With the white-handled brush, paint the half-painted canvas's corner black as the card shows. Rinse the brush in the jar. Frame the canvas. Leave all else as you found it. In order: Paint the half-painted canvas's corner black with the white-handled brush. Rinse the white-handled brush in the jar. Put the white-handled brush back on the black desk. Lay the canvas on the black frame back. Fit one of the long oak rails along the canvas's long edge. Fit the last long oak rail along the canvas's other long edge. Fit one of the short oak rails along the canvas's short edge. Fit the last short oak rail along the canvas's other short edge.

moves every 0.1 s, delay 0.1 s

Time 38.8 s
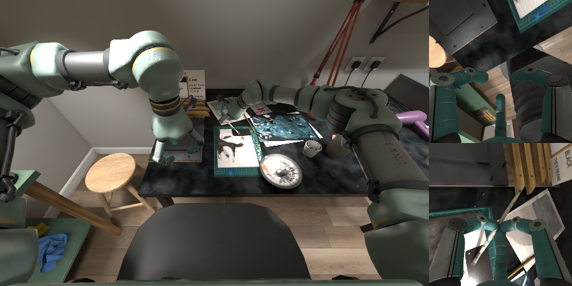C548 R509615398452579538556494582003t500487632i506505632m494505632e579552321 L473584318500600500600500500046t500531633i527485633m473485632e403530312 E500547

R487497497
R496487498
R500475496
R508462489i496497497
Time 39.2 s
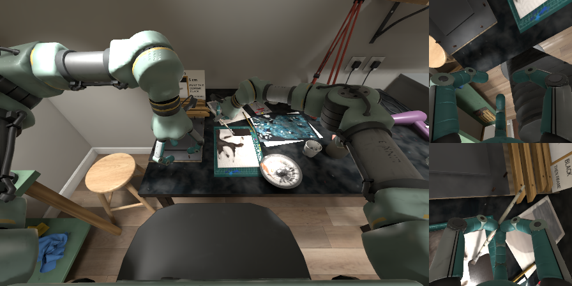C548 R502613397452579538557494582003t500487632i506505632m494505632e575551322 L473584317500600500600500500046t500531633i527485633m473485632e403530312 E500547

R516456478
R526460464m504497497e540467483
R533468454e547468477
R537474449e551474472
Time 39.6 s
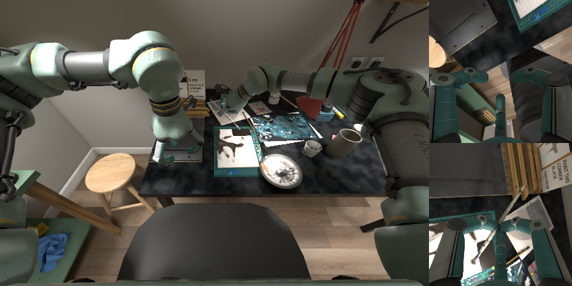C548 R509600389452579539557494582003t500487632i506505632m494505632e584541318 L473584317500600500600500500046t500531633i527485633m473485632e404530312 E500547

R538477448
R538477448
R538477448
R538477448
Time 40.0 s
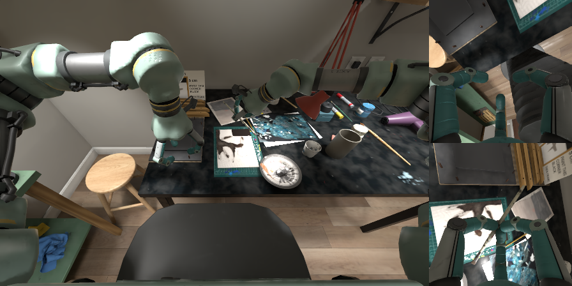C548 R522591371452579539557494582003t500487632i506505632m494505632e602532307 L473584318500600500600500500046t500531633i527485633m473485632e403530312 E500547

R537477448
R537477449
R536477450
R531481457
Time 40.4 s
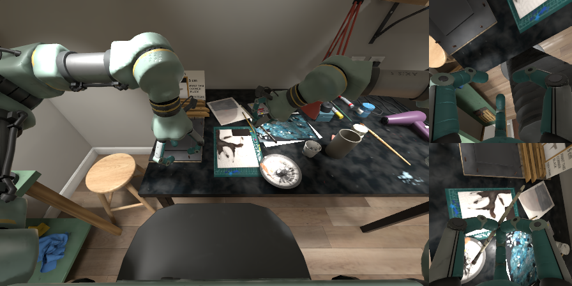C548 R535583353452579539557494582003t500487632i506505632m494505632e619529291 L473584318500600500600500500046t500531633i527485633m473485632e403530312 E500547

R523485467e522500468
R513491481e511499482
hold
hold
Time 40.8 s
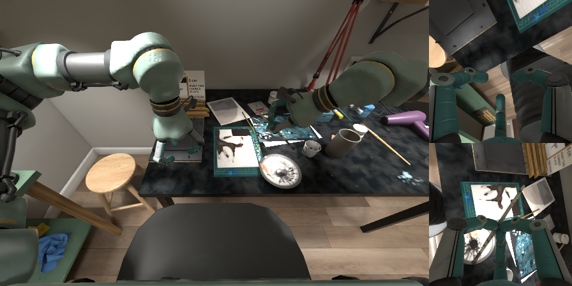C548 R543579343452579539557494582003t500487632i506505632m494505632e628529279 L473584318500600500600500500046t500531633i527485633m473485632e403530313 E500547

hold
hold
B500499499
B502491490
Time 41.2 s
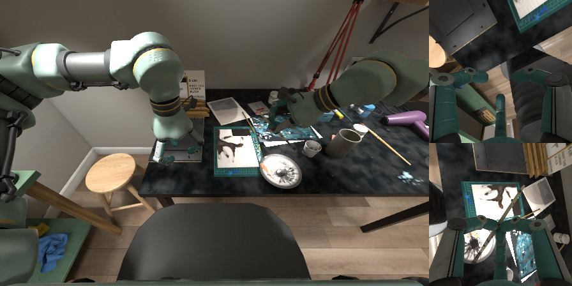C548 R543579342452579538557494582003t500487632i506505632m494505632e628528278 L473584318500600500600500500046t500531633i527485633m473485632e403530312 E500547

B506477474
B509462457
B510451445
B511447440
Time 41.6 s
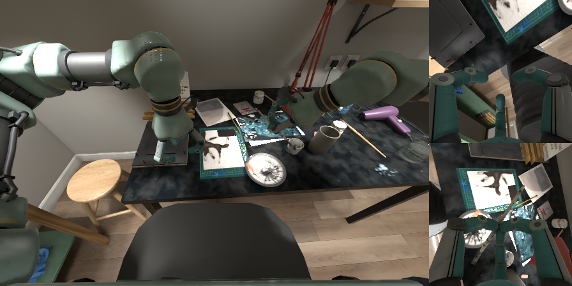C548 R544579343453579538557494582003t500487632i506505632m494505632e627529280 L474584318501600500600499500046t500531633i527485633m473485632e402530310 E500547

B511449443
B509458452
B506472468
B502488486
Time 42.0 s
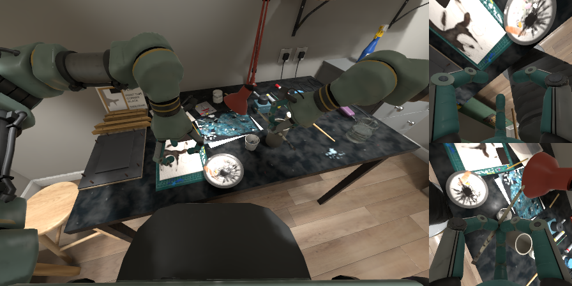C548 R542579342451579538557495582003t500487632i506505632m494505632e623528279 L472584317499600500600501500046t500531633i527485633m473485632e398530310 E499547

hold
hold
hold
hold
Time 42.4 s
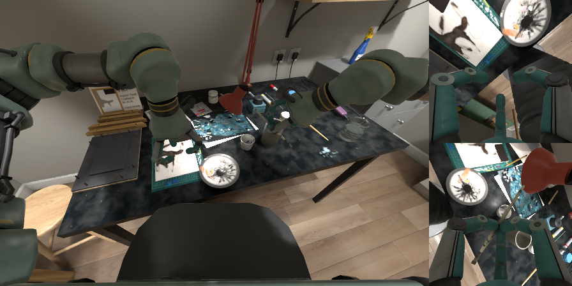C548 R543578342453579538556494582003t500487632i506505632m494505632e629528279 L472584318501600500600499500046t500531633i527485633m473485632e403530312 E500547

hold
hold
hold
hold
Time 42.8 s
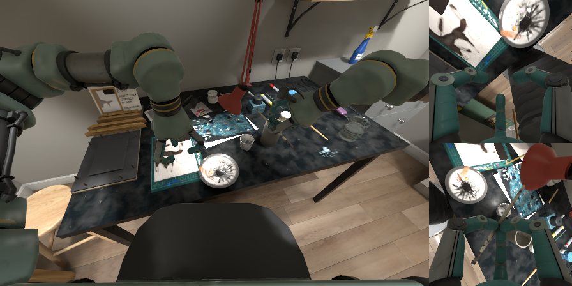C548 R543579342452579538557494582003t500487632i506505632m494505632e627528278 L473584318500600500600500500046t500531633i527485633m473485632e403530312 E500547

hold
hold
hold
R511497503501503501500
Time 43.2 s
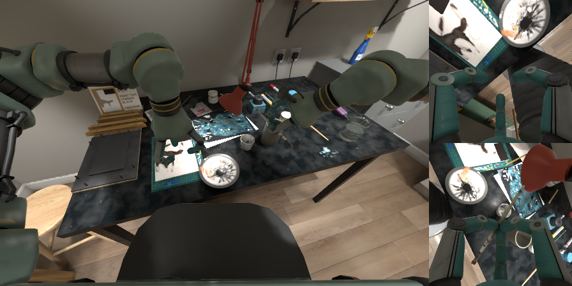C548 R543579342452579538556494582003t500487632i506505632m494505632e628528278 L473584318500600500600500500046t500531633i527485633m473485632e403530312 E500547

R525495508502507503500
R543492515504512505500
R557490520505515506500
R565489524505517507500
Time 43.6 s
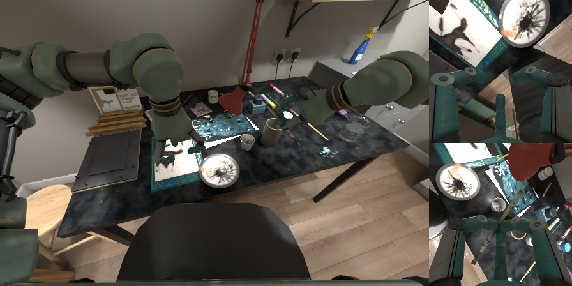C548 R553577346453576545564494576003t500487632i506505632m494505632e632531273 L473584318500600500600500500046t500531633i527485633m473485632e403530312 E500547

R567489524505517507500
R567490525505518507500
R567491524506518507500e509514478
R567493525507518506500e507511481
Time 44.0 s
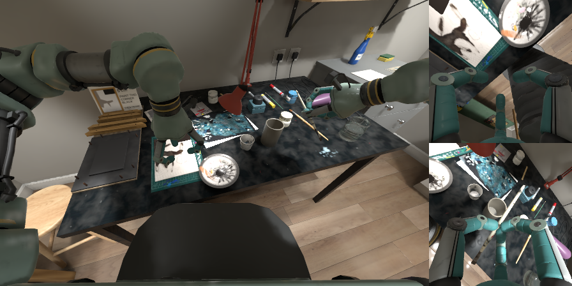C548 R577574356458569559579497561003t500487632i506505632m494505632e638539262 L473584318500600500600500500046t500531633i527485633m473485632e403530313 E500547

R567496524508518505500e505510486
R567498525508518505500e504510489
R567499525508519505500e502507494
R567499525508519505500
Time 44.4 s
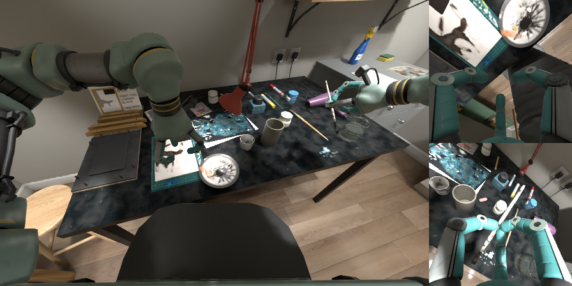C548 R602573366467560573591499542003t500487632i506505632m494505632e640543255 L473584318500600500600500500046t500531633i527485633m473485632e403530313 E500547

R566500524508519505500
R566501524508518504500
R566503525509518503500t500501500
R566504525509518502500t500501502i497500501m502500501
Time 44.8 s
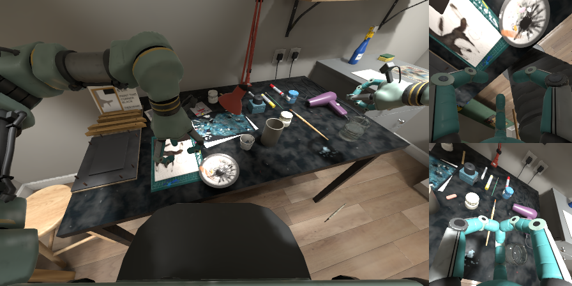C548 R627573375482551584598502520000t500489631i506503632m494503631e640545254 L473584318500600500600500500046t500531633i527485633m473485632e403530312 E500547

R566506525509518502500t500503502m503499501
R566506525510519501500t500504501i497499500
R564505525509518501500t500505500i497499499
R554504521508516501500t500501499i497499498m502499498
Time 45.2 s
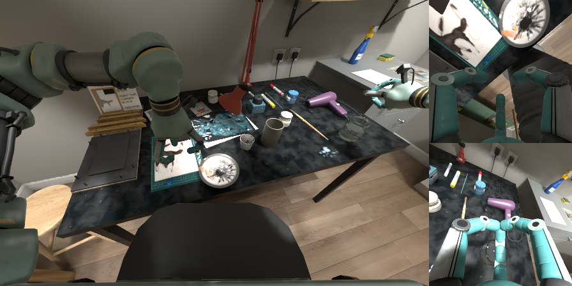C548 R651575385500541591600503498000t500491633i506503634m494503634e639547260 L473584318500600500600500500046t500531633i527485633m473485632e403530312 E500547

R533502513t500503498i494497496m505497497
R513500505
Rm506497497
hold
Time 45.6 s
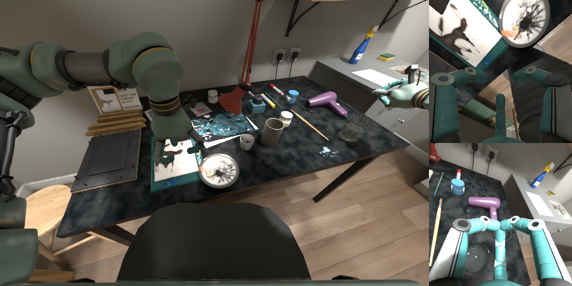C548 R664576389510536593599504488000t500491633i506503634m494503634e636549267 L473584318500600500600500500046t500531633i527485633m473485632e402530312 E500547

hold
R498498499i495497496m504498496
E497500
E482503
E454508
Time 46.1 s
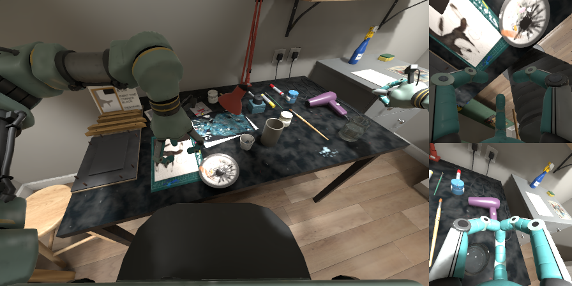C548 R663576390510536593599504488000t500492633i506503634m494503634e636549267 L472584318500600500600500500046t500531633i527485633m473485632e402530312 E499547

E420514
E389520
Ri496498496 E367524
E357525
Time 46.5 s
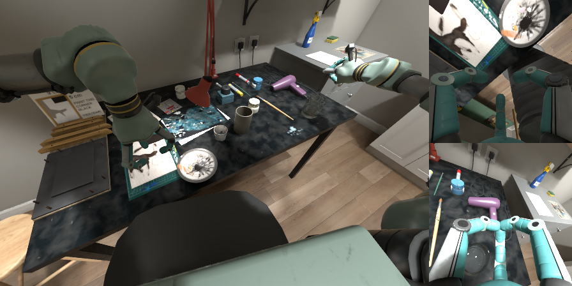C550 R614575429484536592599504515000t500492633i506503634m494503633e621548304 L450583308500600500596500527046t500531633i527485633m473485632e384529284 E484550

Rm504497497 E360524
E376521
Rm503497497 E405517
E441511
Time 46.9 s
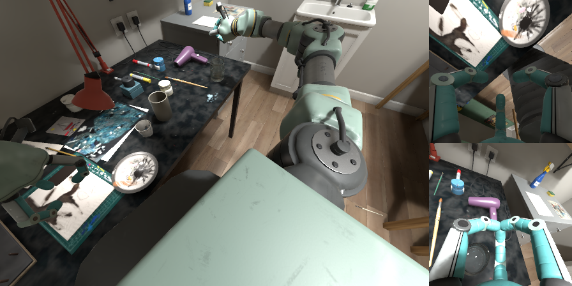C556 R483573462436536568574504568000t500492633i506503634m494503633e559546362 L414581270500600500565500576046t500531633i527485633m473485632e373527213 E450556

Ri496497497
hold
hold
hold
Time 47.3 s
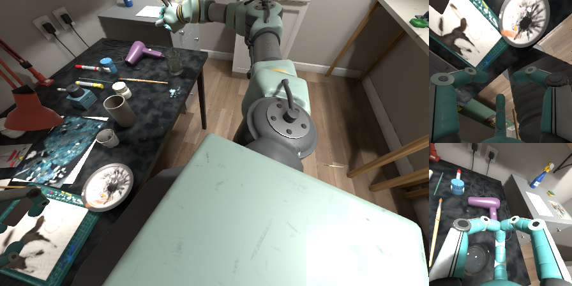C558 R437573454423536553558504581000t500492633i506503634m494503633e532545372 L408580253500600500548500588046t500531633i527485633m473485632e379526189 E438558

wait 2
Rt500502498i497497497
B501498496
B503493489
B506487479
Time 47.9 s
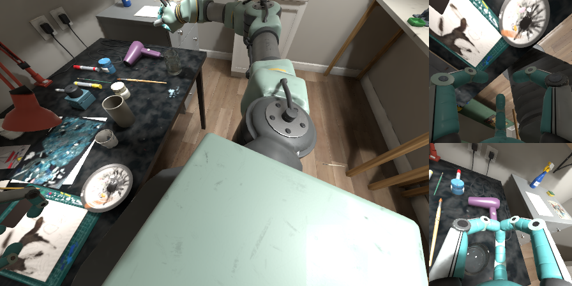C558 R436572454423536553558504581000t500491632i507503633m494503633e531545373 L408580252500600500548500588046t500531633i527485633m473485632e380526189 E438558

B509482470
B511477462
B513471454
B515466447
